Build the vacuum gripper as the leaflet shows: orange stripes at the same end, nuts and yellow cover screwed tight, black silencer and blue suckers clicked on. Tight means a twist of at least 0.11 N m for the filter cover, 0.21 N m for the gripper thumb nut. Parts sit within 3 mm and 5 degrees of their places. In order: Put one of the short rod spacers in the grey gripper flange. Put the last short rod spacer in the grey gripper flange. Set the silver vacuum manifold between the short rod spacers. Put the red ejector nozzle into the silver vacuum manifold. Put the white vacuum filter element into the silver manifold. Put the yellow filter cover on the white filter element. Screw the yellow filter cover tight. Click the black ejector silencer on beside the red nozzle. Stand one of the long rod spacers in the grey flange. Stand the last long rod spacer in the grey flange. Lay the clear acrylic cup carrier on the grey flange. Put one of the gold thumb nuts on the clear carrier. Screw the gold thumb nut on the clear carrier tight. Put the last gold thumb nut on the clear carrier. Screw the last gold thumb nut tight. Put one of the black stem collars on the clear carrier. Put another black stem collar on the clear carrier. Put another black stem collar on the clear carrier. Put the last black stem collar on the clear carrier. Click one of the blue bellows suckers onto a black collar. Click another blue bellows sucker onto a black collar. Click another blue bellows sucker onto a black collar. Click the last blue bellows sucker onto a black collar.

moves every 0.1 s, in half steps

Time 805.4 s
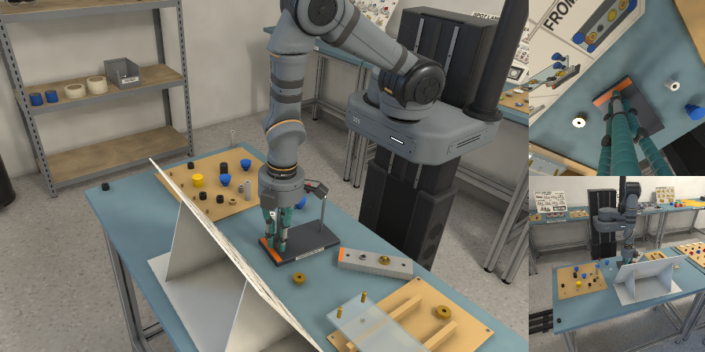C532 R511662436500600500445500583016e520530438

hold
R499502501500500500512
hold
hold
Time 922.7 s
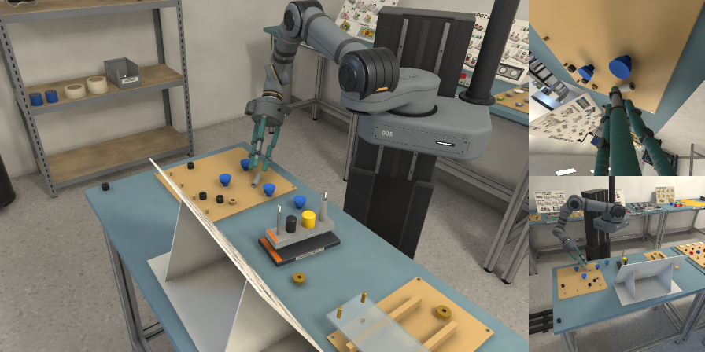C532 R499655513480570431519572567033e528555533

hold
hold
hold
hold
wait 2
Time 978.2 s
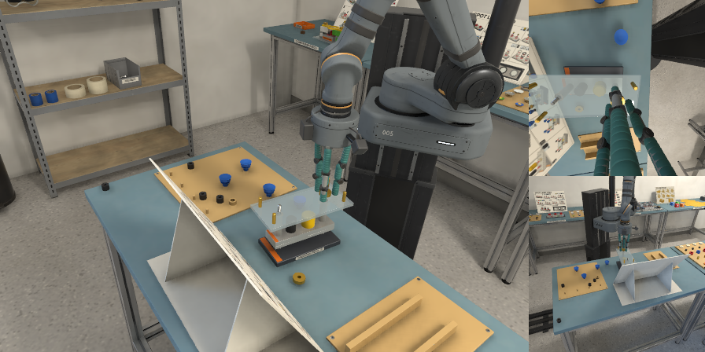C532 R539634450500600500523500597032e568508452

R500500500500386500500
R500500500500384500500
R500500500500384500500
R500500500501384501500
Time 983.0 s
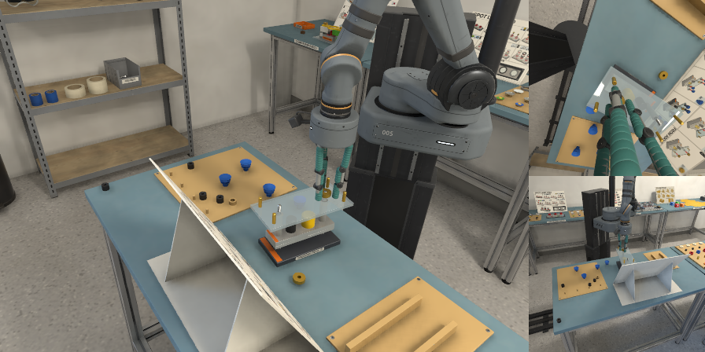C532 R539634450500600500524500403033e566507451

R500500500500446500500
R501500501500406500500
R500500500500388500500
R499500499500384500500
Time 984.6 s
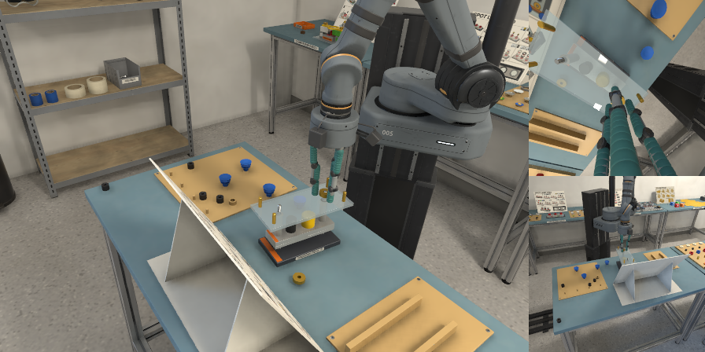C532 R539634450500600500457500590033e568509452

R500500500500386500500
R499500499500386500500
R500500500500384500500
R501500501500384500500
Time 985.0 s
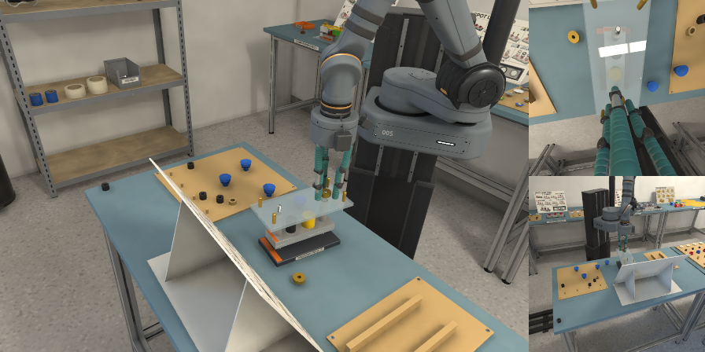C532 R539634450500600500403500525033e569509452

R500500500501384501500
R500500500501384501500
R500500500501384499500e508506503
R500500500501384499500
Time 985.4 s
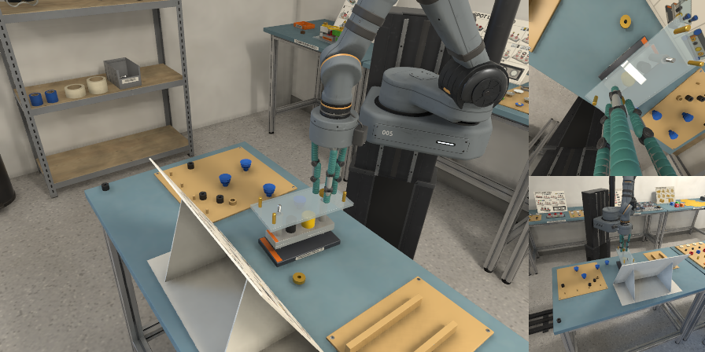C532 R539634450500600500419500441033e570510453

R500500500500384500500
R499500501500392500500
R499500501501434501500
R500500500501486501487
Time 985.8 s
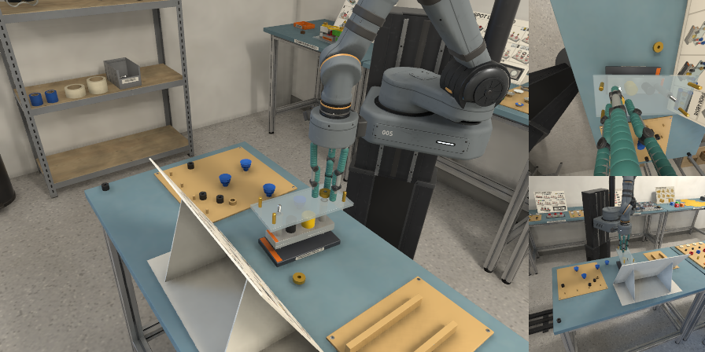C532 R539634450500600500468500405033e570510453

R501500499500546500500
R500500500500592500500
R500500500500614500500
R500500500499618501500
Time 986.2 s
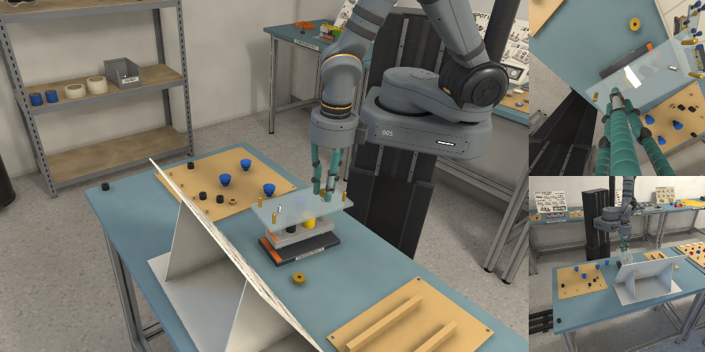C532 R539634450500600501422500438026e570510452

R500500500499618501500
R500500500499618499500
R500500500499616499500
R500500500499616499500
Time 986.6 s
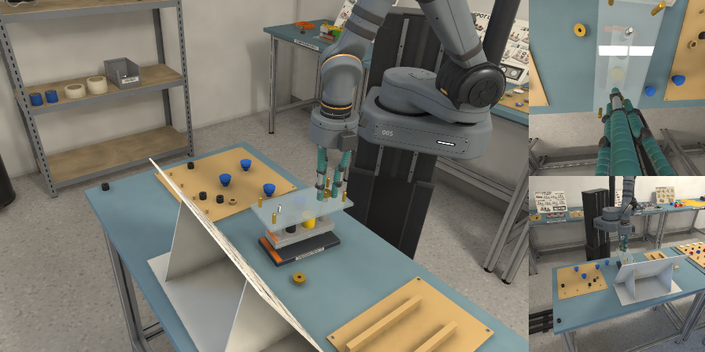C532 R539634450500600501405500532026e569509452

R500500500497618500500
R500500500499618501500
R500500500500616500500e500504500
R500500500500616500500
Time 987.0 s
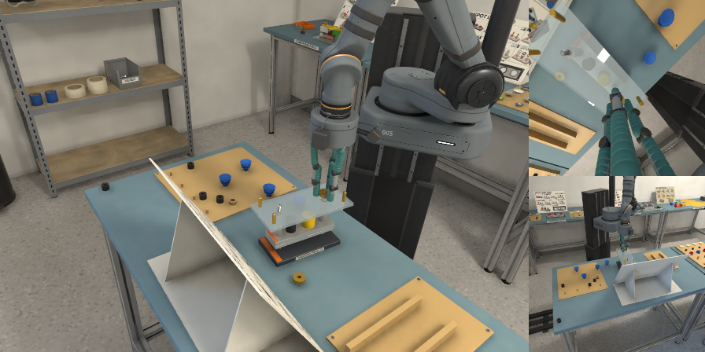C532 R539634450500600501465500594026e568509452

R500500500499616501500
R500500500499618501500
R500500500499618501500
R500500500499616501500
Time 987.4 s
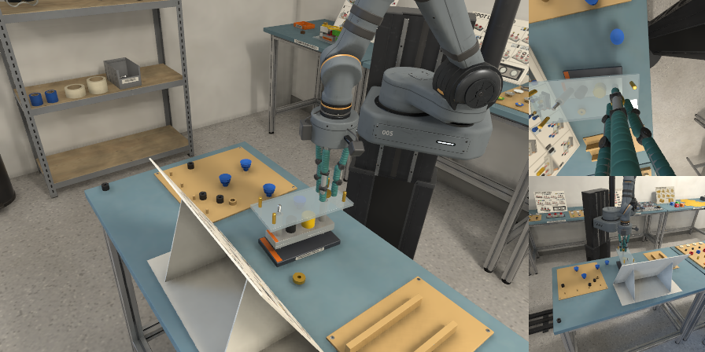C532 R539634450500600500551500586026e567508452

R500500500499616501500
R500500500500618500500
R500500500500618500500
R500500500499616501500
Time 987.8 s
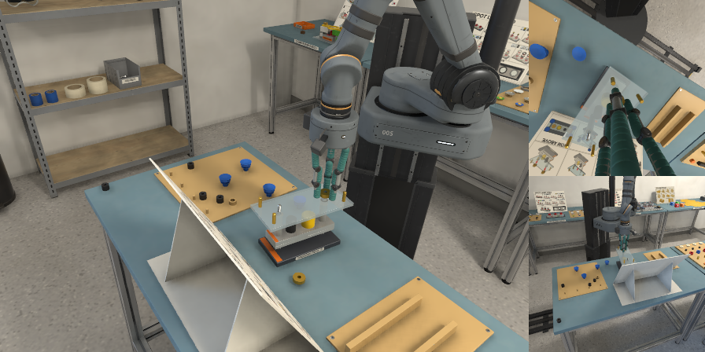C532 R539634450500600500599500515026e566508451

R500500500499616501500
R500500500500616500500e500504500
R500500500500618500500
R500500500500618500500
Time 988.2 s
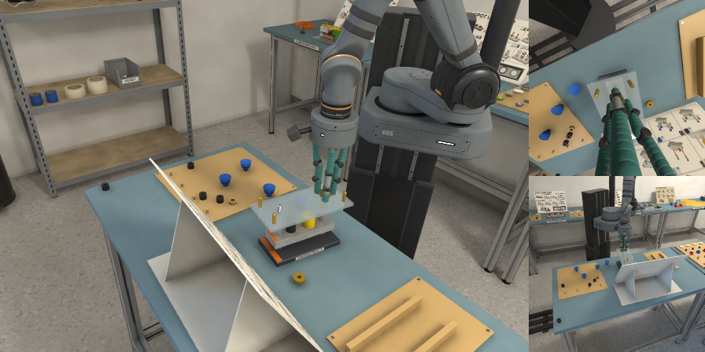C532 R539634450500600500574500433026e566508451

R500500500500616500500
R500500500499608501500
R500500500499568501500
R500500500500524500500
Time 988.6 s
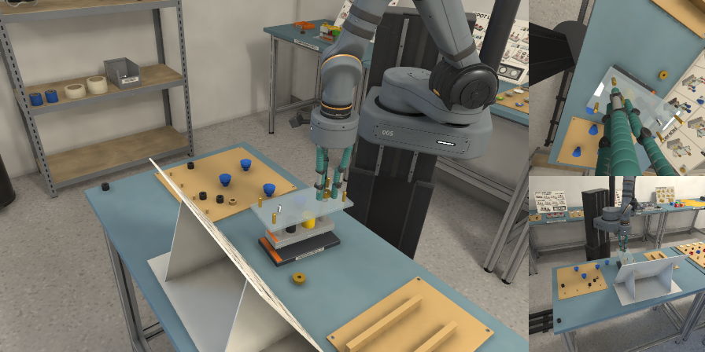C532 R539634450500600500521500402026e566508451

hold
hold
R500500500500496500510
R500500500500486500506
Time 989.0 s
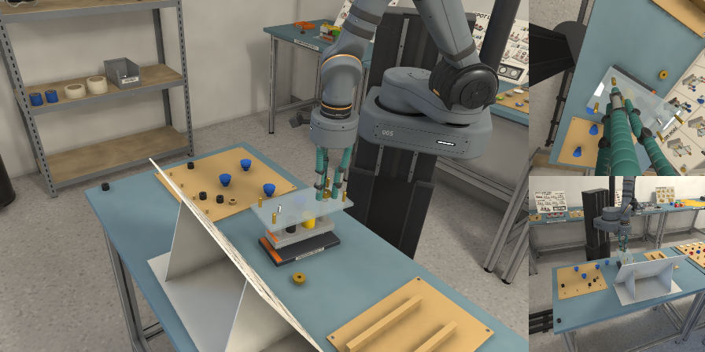C532 R539634450500600500523500403031e566508451

R500500500500446500500
R500500500500406500500
R500500500500388500500
R500500500500384500500e506504503
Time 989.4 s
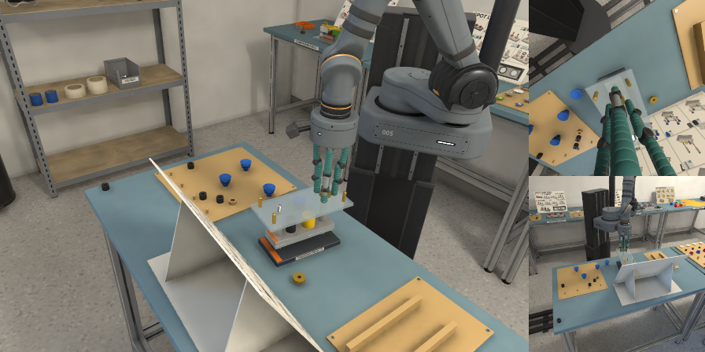C532 R539634450500600500580500440032e566508451

R500500500500384500500
R501500501500384500500
R500500500501384501500
R499500499500384500500
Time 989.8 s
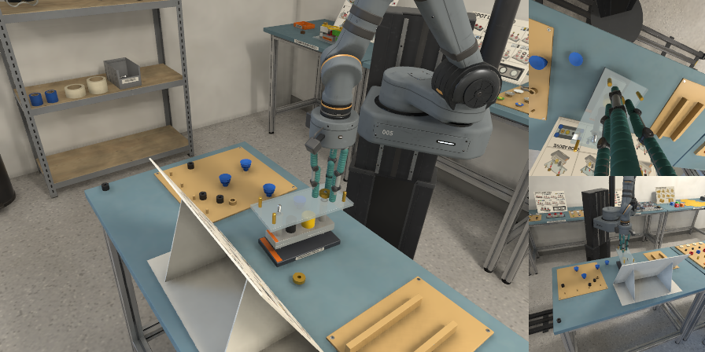C532 R539634450500600500599500512032e567508451

R500500500500384500500
R499500501500384500500
R500500500500384500500
R500500500500384500500e508504503
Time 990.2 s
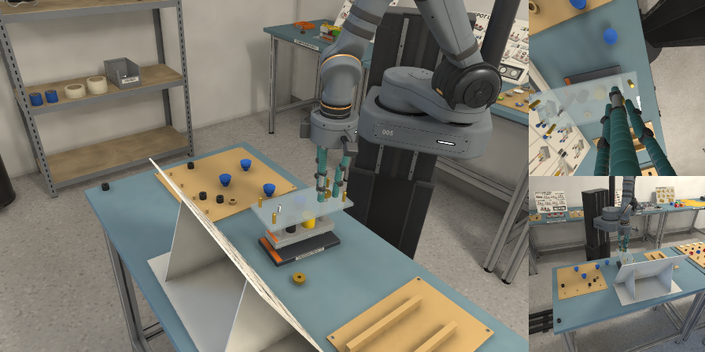C532 R539634450500600500544500590032e567508451

R500500500500384500500
R501500501500384500500
R500500500500384500500
R499500499500384500500
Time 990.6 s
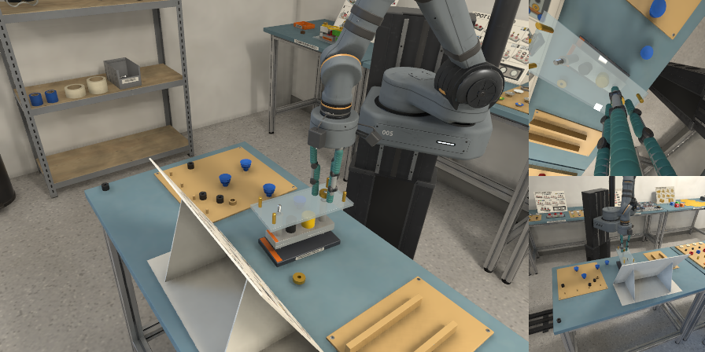C532 R539634450500600500459500591032e568509452

R500500500500384500500
R500500500501384501500
R500500500501384501500
R500500500500384500500
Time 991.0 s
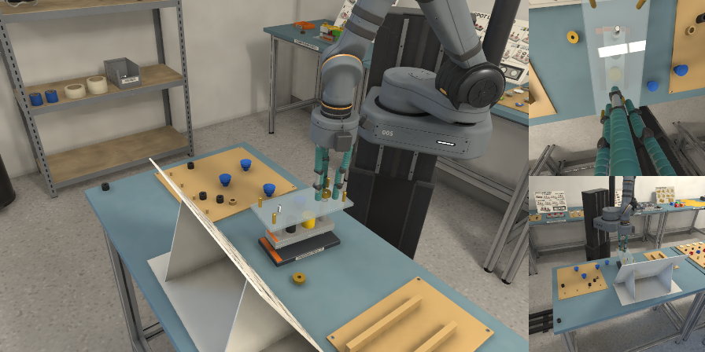C532 R539634450499600500407500536032e568509452

R500500500501384499500e504506502
R500500500500384500500
R501500501500384500500
R500500500501384501500
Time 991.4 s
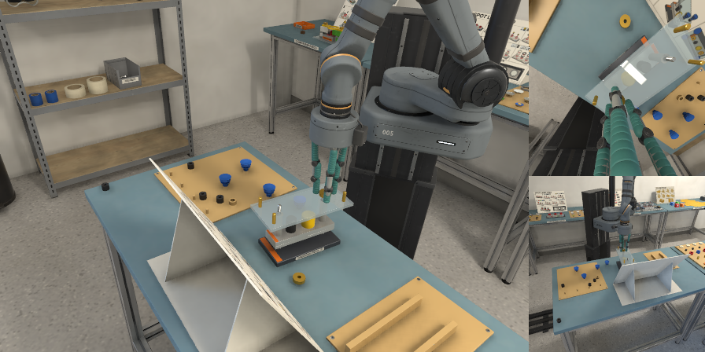C532 R539634450500600500418500442032e569510453

R499500499501384501500
R500500500500392500500
R501500501500434500500
R500500500500484500487
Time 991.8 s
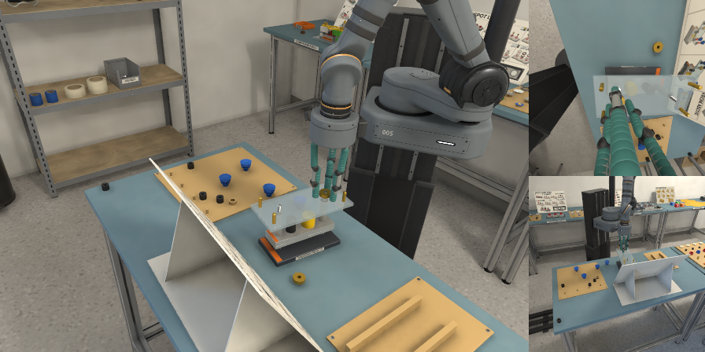C532 R539634450500600500467500406032e569510453

R500500500500544500500
R500500500500592500500
R500500500500612500500e503500500
R500500500500614500500
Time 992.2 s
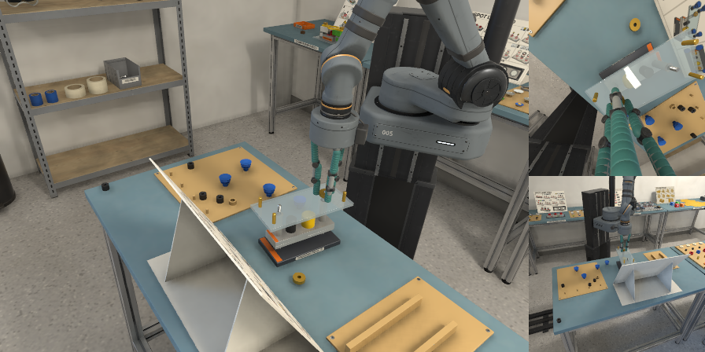C532 R539634450500600500422500437027e570510453

R500500500500614500500
R500500500499614499500
R500500500499614499500
R500500500499614499504
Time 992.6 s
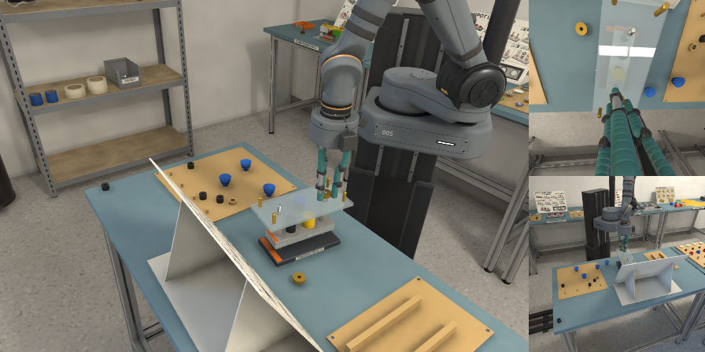C532 R539634450500600500402500518026e569509452

R500500500499614499500
R500500500499614501500
R500500500499614501500
R500500500499614501500
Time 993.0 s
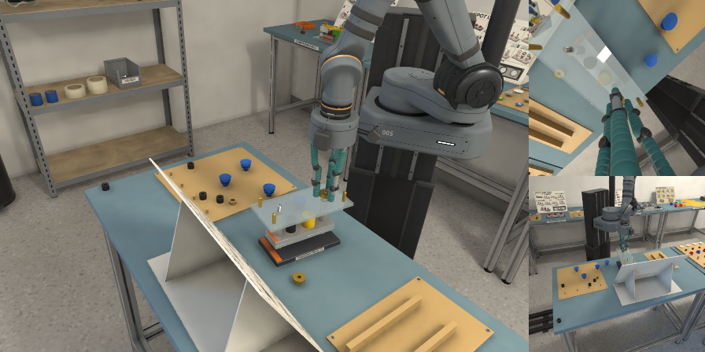C532 R539634450500600501460499591026e567509452

R500500500499614501500e501502501
R500500500499614501500
R500500500499614501500
R500500500499614501500
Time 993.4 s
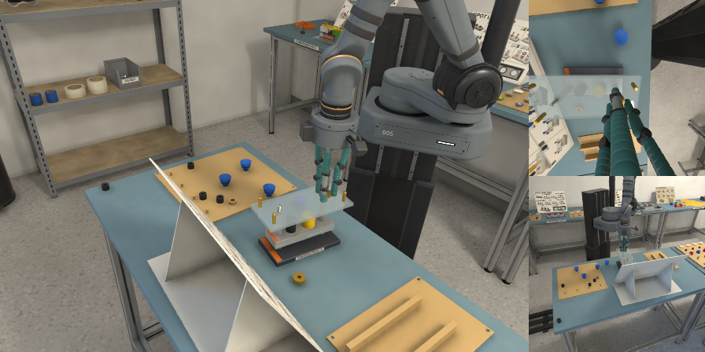C532 R539634450500600500534500594026e567509451

R500500500499614499500
R500500500499614499500
R500502500499614501500
R500502500499612501500
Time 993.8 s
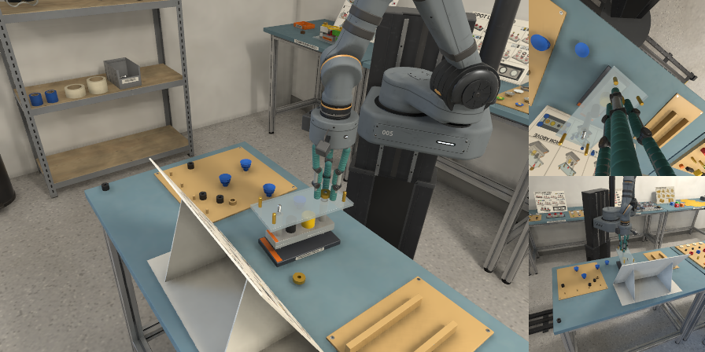C532 R539634450500600500593500536026e566508451

R500502500500614500500e500502500
R500502500500606500500
R500502500500566500500
R500500500500524500500
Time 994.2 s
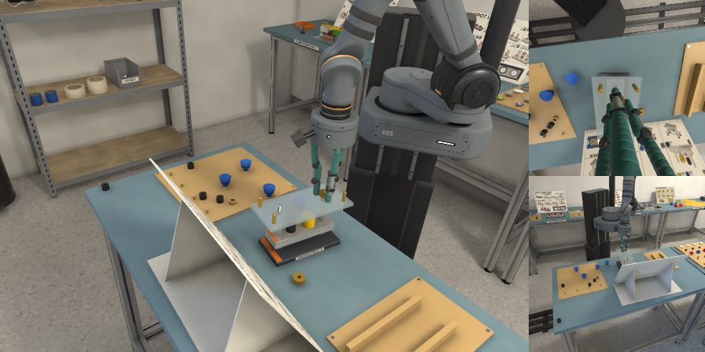C532 R539634450500600500594500465026e566508451

hold
hold
R500500500500536500500
R500500500500566500500
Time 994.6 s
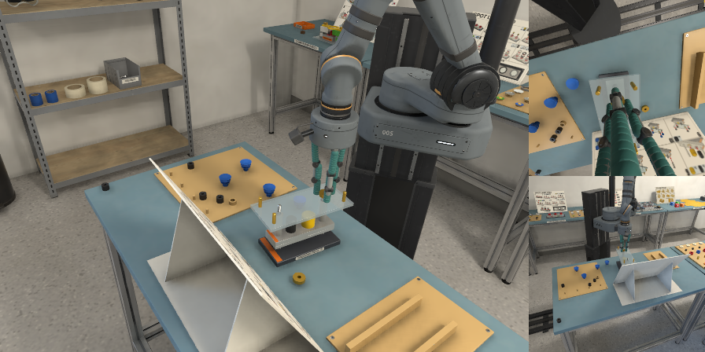C532 R539634450500600500586500449026e566508451

R500500500500550500500
hold
hold
hold
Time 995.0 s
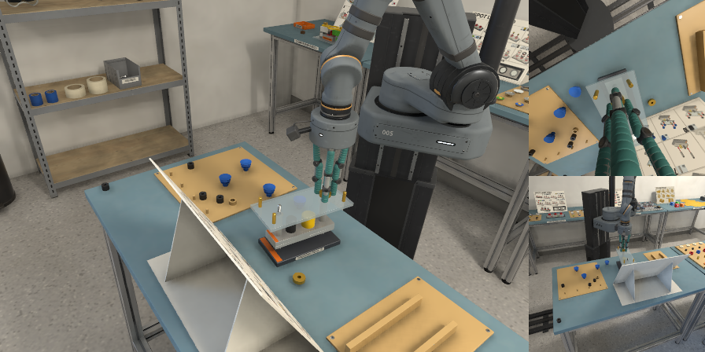C532 R539634450500600500578500437026e566508451

R500500500500518500500
R500500500500532500500
R500500500500526500500
hold
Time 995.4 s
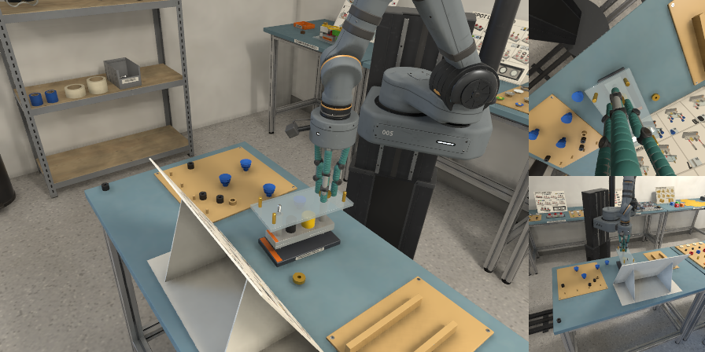C532 R539634450500600500568500426026e566508451

hold
R500500500500502500510
R500500500500502500506
hold
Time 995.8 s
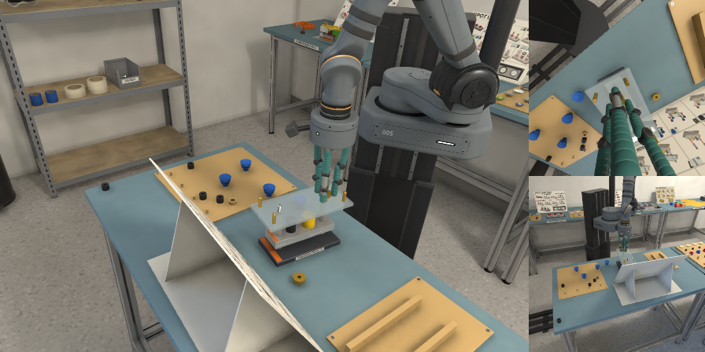C532 R539634450500600500567500426030e566508451

hold
hold
R500490500
R500478500500498500500
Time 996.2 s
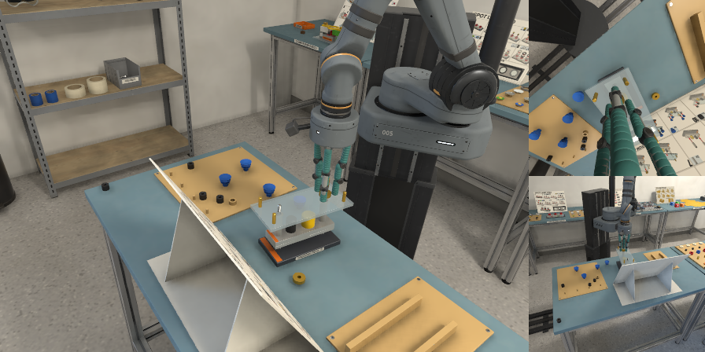C532 R539633450500600500566500425032e567508451

R500466500500486500500
R499458499500476500510
R497456491500470500500
R492464483500468500500
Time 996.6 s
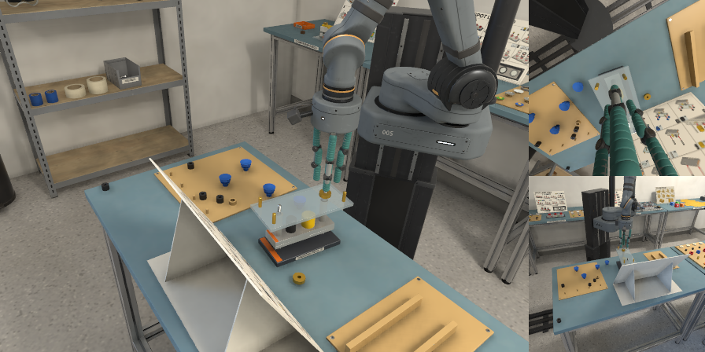C532 R538624449499600500579501439042e574503451

R488478470499466499500
R482492459499464499500
R480504456500464500500
R481508454500464500500
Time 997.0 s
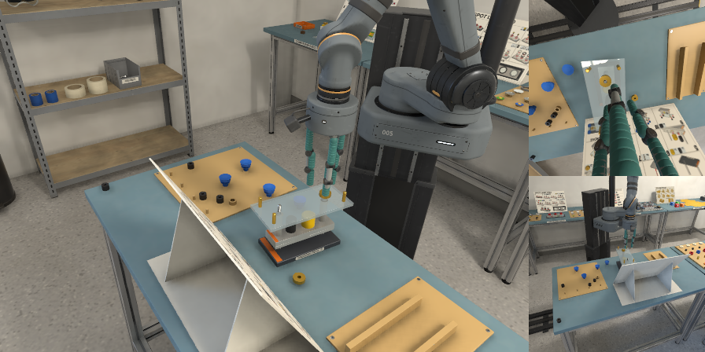C532 R534623440500600500593500462042e573504448

R481508454500462500500
R481508454499462501500
R481508454497464500500
R481508454497464500500
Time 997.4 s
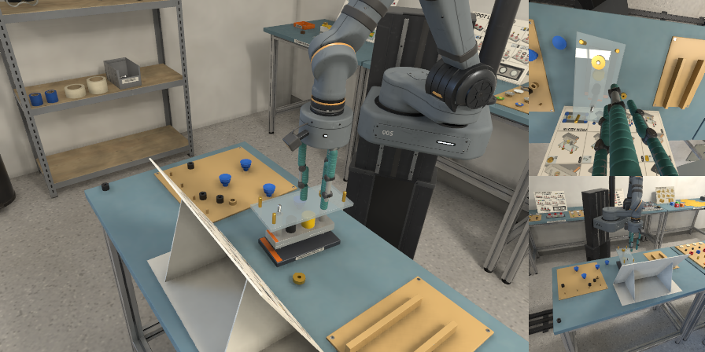C532 R531624432500600500599500486042e568506443

R480508456499464501500
R481508454499464501500
R481508454500464500500
R481510454500464500500
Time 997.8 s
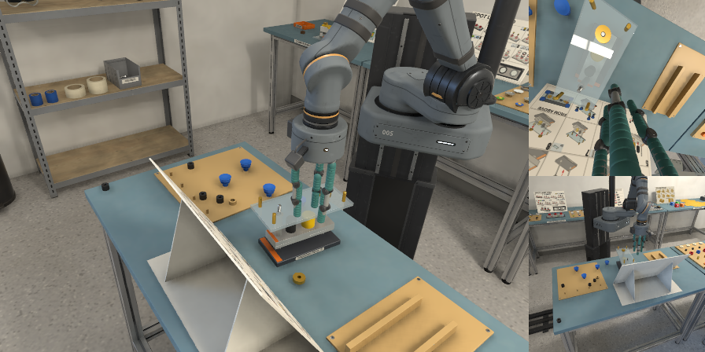C532 R526626421500600501598500518042e564509437

R481514457499464501500
R482518461497464500500
R488528470497464500500e482526481
R491540479499464501500
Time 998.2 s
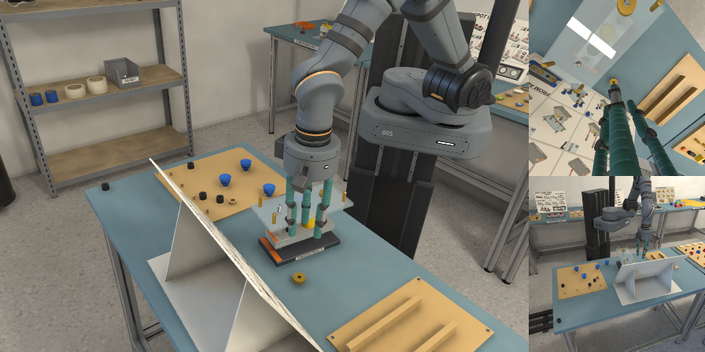C532 R523630414501600501591499541042e559514431

R496546487499462501500
R499548496499462501500
R499548501499464501500
R499548501499464501500
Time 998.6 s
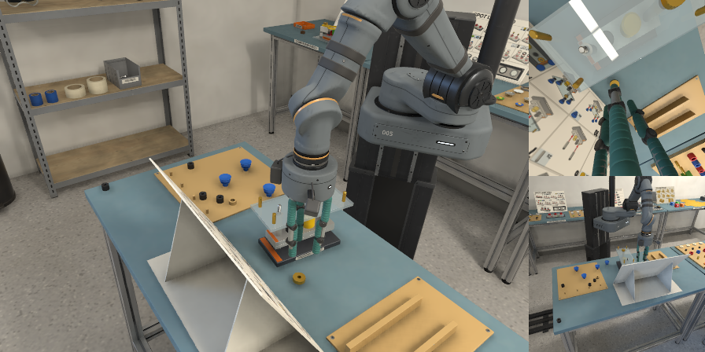C532 R522642412500600500573500568042e554520428

R500548500500464500500
R500550500500464500500
R500550500499466501500
R500546500499468501500
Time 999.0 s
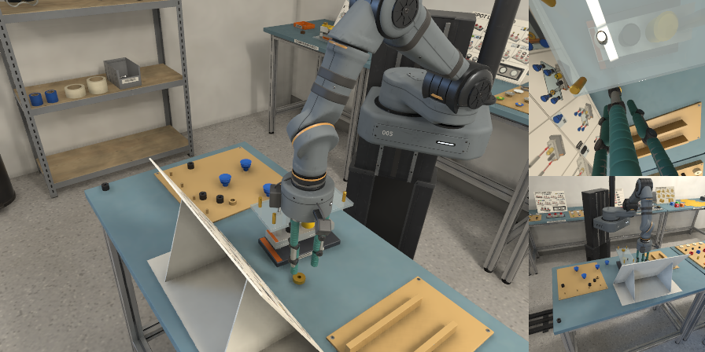C532 R522653412500600500553500585042e549527425

R500536500500480500500
R500526500
R500514500
hold
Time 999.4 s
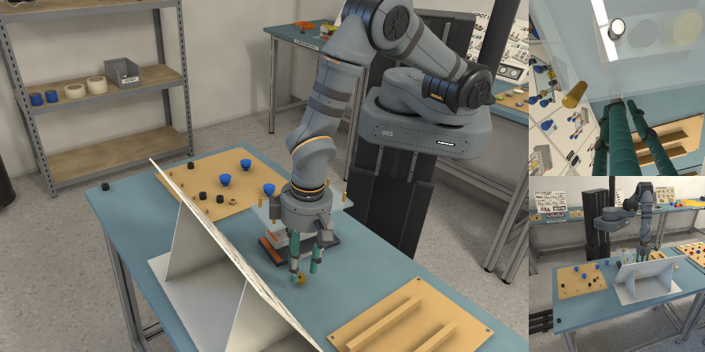C532 R522658412500600500547500588042e546532424

hold
hold
hold
R500506500
R500512500
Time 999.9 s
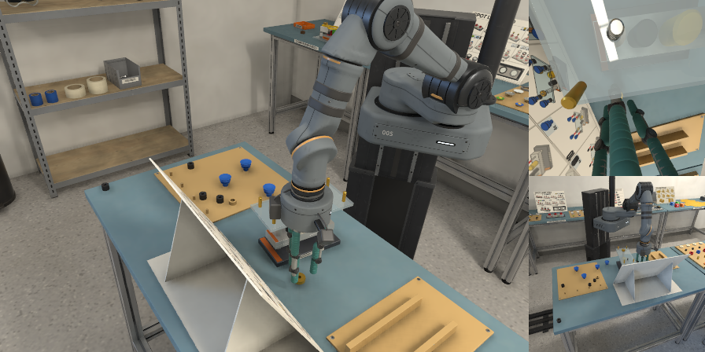C532 R522659412500600500548500588042e546532424

R500522500
R499528501
R499526501
R500516500
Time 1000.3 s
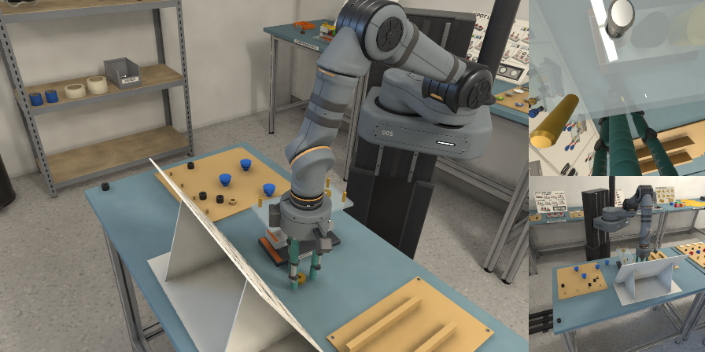C532 R522664412500600500548500588042e543536423

R500508500
hold
hold
R500500500500498500477
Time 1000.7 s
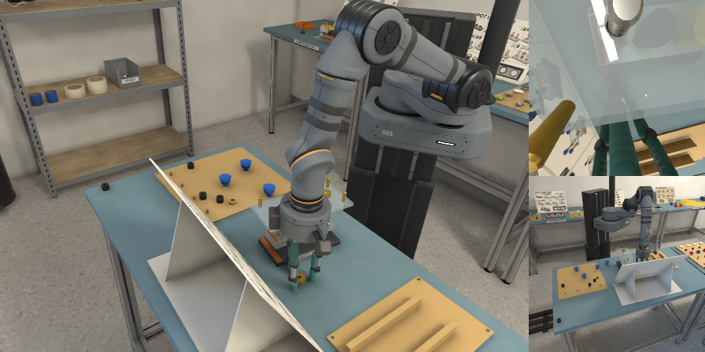C532 R522665412500600500548500588042e543537422

hold
hold
hold
hold
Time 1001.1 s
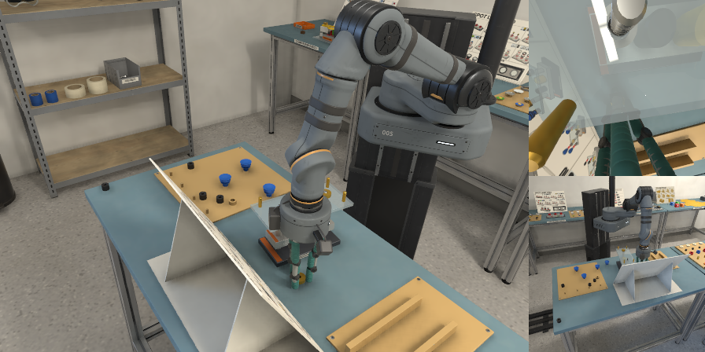C532 R522665412500600500547500588027e543537422

hold
hold
hold
R500500500500500500504
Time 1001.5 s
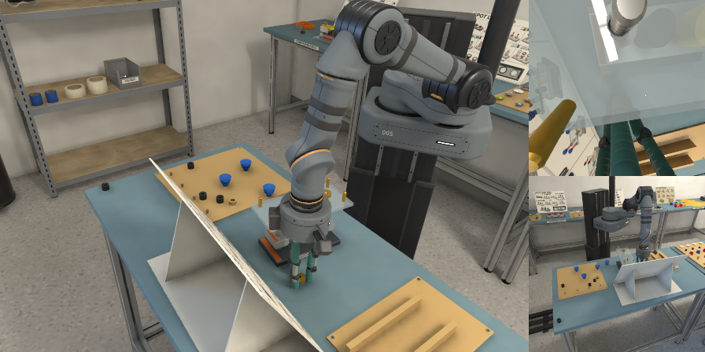C532 R522665412500600500547500588026e543537422

hold
hold
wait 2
R500490500
R500478500
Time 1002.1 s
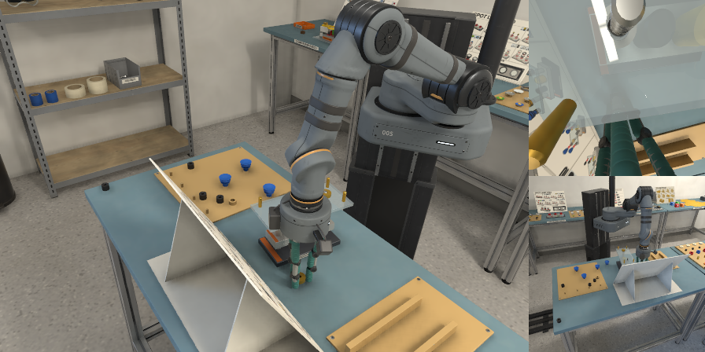C532 R522664412500600500547500588026e543536423

R500462500500490500500
R500448500500478500500
R500438500500470500500
R500436500500466500500
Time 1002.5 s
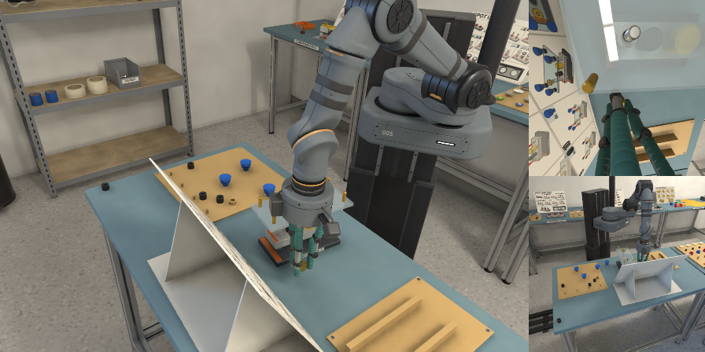C532 R522654412499600500534500594026e548528425

R501438501501464499500
R500438500501464499500
R500436500501466499500
R500436500501466499500
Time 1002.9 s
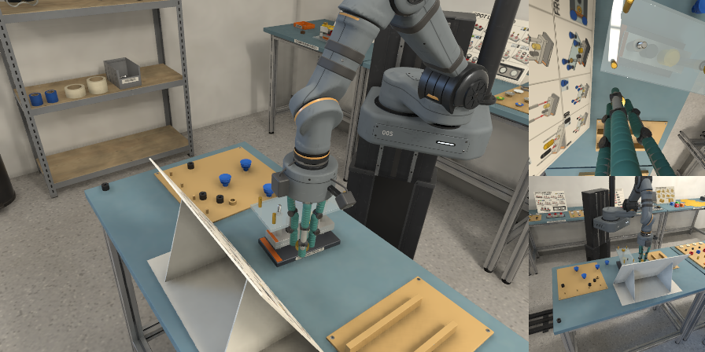C532 R522639412499600500508500600026e553518428

R500438500500464500500
R499440501500466500500
R497448508501470499500
R491458517501472499500
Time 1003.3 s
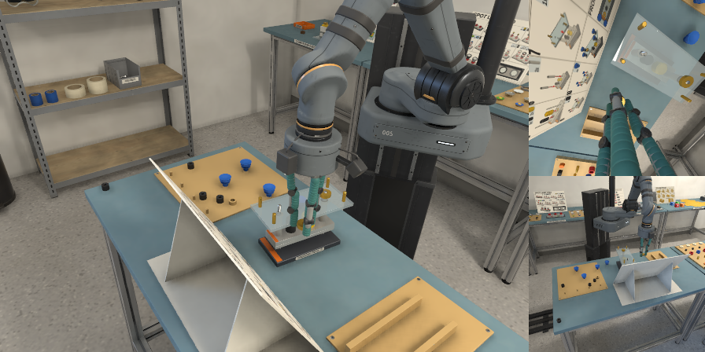C532 R522626413499600500482500598026e559510432

R485472531499472499500
R479484545499470499500
R473494553501468499500
R473500556503466500500
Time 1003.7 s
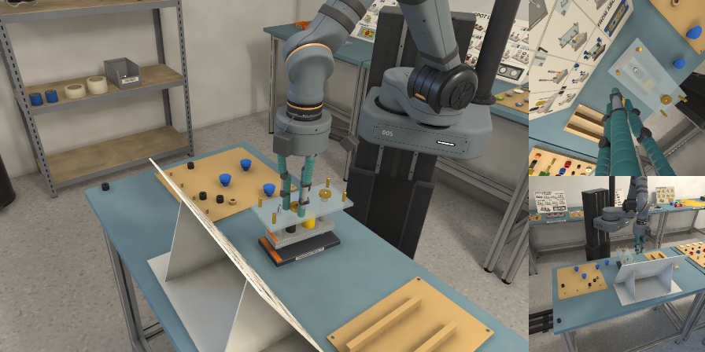C532 R518622422500600500460500592026e558507438

R472502557501466501500
R473502556500466500500
R478510549500470500500
R482522536501476499500
